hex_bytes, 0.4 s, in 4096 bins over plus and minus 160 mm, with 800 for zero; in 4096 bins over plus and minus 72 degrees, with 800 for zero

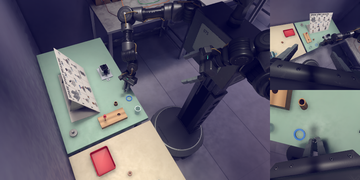R 3 1126 787, -18 96 -23, -80 0 60, 14. L 244 584 518, -64 73 23, 17 -16 97, 110. Base. Camera 1162, 5 82 57, 100 -6 0

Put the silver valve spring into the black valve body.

83C8537227F97FE81AE94800800800800800800000800800800
